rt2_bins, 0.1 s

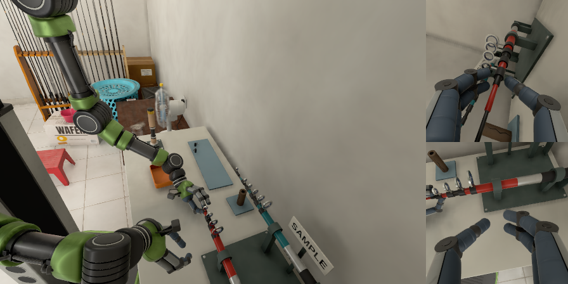R 482 -181 177, 61 16 -78, 28 -96 2, 20, tips 0 -19 145, 12 18 146, -12 17 147. L 539 25 85, 65 -74 17, -2 -24 -97, 21, tips 0 20 145, 12 -18 146, -12 -18 146. Base. Camera 512 -446 747, 5 79 -61, 100 0 9

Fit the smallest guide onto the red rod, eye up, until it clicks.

0 128 128 128 128 128 128 215 128 128 128 128 128 128 128 128 128 123 130 129 128 128 128 212 128 128 128 128 128 128 128 128 128 128 128 128
